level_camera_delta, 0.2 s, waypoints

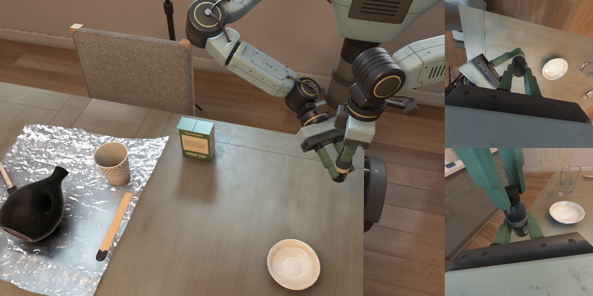R 269 665 501, 36 33 -87, -93 0 -38, 32. L 266 600 504, 0 100 0, -28 0 -96, 23. Camera 824, -1 76 65, 100 1 0

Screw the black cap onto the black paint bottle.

R501499499500486500490 L500502501501557499490
